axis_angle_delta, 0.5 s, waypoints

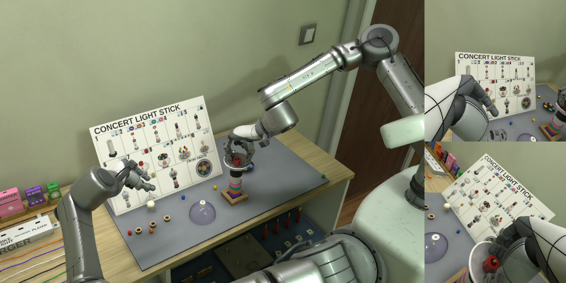R 605 -2 181, 6 3 -100, 94 33 7, 32, tips 15 26 134, 26 74 136, 7 75 135, -11 44 71. L 608 322 246, -11 -69 -71, -99 16 0, 13, tips 15 -30 134, 16 -71 135, 7 -47 80, -11 -43 71. Base. Camera -137 686 986, 64 -50 -59, -60 -80 3

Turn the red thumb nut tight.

right position: 0.0 0.1 -0.1; rotation: -0.02 0.02 -1.00 3.5; gripper: 1.6; thumb: 0.2 0.8 0.0; index: 0.0 -1.0 0.0; middle: 0.0 -0.8 0.0; ring: 0.0 0.0 0.0
left position: 0.0 0.0 0.0; gripper: 1.3; thumb: 0.0 0.0 0.0; index: 0.0 0.1 0.0; middle: 0.0 0.0 0.0; ring: 0.0 0.0 0.0
base: 0.0 0.0 0.0
